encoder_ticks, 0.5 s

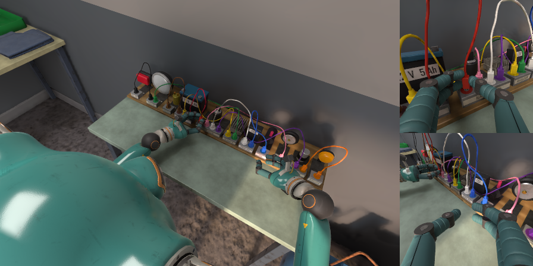R joints 12 40 6 113 -104 61 -125, 480 -245 106, 58 65 -49, 74 -67 -1, 20, tips 0 -19 145, 12 18 147, -12 18 147. L joints 14 0 -11 98 -155 18 -122, 568 68 64, 92 -37 -8, -38 -92 -13, 7, tips 0 12 145, 12 -12 146, -12 -13 147. Torso joints 477. Base. Camera 12 -221 729, 57 29 -77, 50 -86 5
2184,2501,2112,3329,867,2745,626,20,0,-19,145,12,18,147,-12,18,147,2205,2043,1927,3160,279,2247,662,7,0,12,145,12,-12,146,-12,-13,147,477,0,0,2048

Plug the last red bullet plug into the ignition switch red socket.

2187,2502,2112,3329,867,2745,627,20,0,-19,146,12,18,147,-12,18,146,2205,2041,1930,3142,298,2241,640,0,0,-7,136,12,2,140,-12,3,140,477,0,0,2048
